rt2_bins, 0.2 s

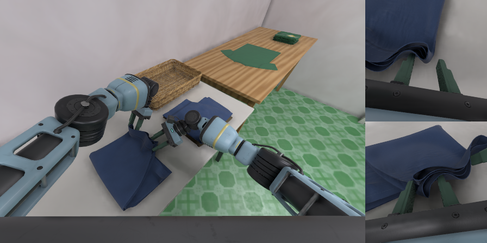R 485 128 39, -33 86 -39, 89 42 18, 40. L 574 237 47, -46 42 -78, 66 75 1, 40. Base. Head 0 50. Camera 192 0 543, 64 0 -77, 0 -100 0

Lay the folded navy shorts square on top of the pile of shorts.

0 128 127 128 126 126 128 162 128 128 128 128 128 128 163 128 128 128 128 128
